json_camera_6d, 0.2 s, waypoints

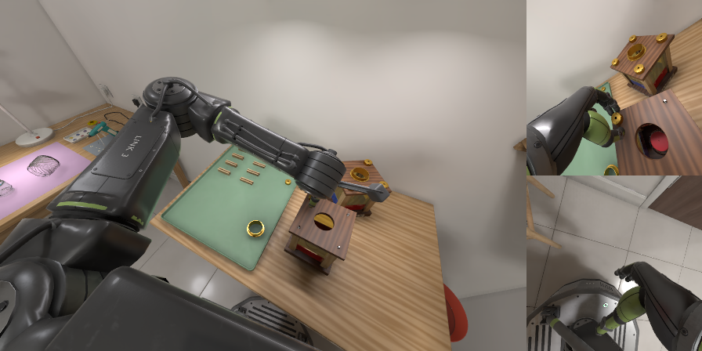R 268 847 554, -37 13 92, 52 85 9, 96, tips 15 -12 123, 21 106 124, 4 106 125, -13 107 122, -28 104 102. L 141 60 494, 0 67 74, -34 69 -63, 31, tips 15 -24 124, 24 -70 125, 7 -70 125, -10 -40 66, -21 -39 59. Base. Head 19 48. Camera 1424, 0 -67 -74
{"right": {"position": [0.268, 0.847, 0.554], "rotation": [0.771, -0.508, 0.384, 0.515, 0.852, 0.091], "gripper": 0.096, "thumb": [0.015, -0.012, 0.123], "index": [0.021, 0.106, 0.124], "middle": [0.004, 0.106, 0.125], "ring": [-0.013, 0.107, 0.122], "little": [-0.028, 0.104, 0.102]}, "left": {"position": [0.141, 0.060, 0.494], "rotation": [0.939, 0.257, -0.227, -0.343, 0.694, -0.633], "gripper": 0.031, "thumb": [0.015, -0.024, 0.124], "index": [0.024, -0.070, 0.125], "middle": [0.007, -0.070, 0.125], "ring": [-0.010, -0.040, 0.066], "little": [-0.021, -0.039, 0.059]}, "base": [0.000, 0.000, 0.000], "head": [0.329, 0.837]}

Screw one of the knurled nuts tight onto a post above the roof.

{"right": {"position": [0.268, 0.847, 0.554], "rotation": [0.771, -0.508, 0.383, 0.516, 0.852, 0.091], "gripper": 0.096, "thumb": [0.015, -0.012, 0.123], "index": [0.021, 0.106, 0.124], "middle": [0.004, 0.106, 0.125], "ring": [-0.013, 0.107, 0.122], "little": [-0.028, 0.104, 0.102]}, "left": {"position": [0.144, 0.059, 0.496], "rotation": [0.939, 0.257, -0.227, -0.343, 0.694, -0.633], "gripper": 0.026, "thumb": [0.015, -0.028, 0.124], "index": [0.023, -0.066, 0.125], "middle": [0.007, -0.066, 0.125], "ring": [-0.010, -0.040, 0.065], "little": [-0.021, -0.039, 0.059]}, "base": [0.000, 0.000, 0.000], "head": [0.328, 0.837]}
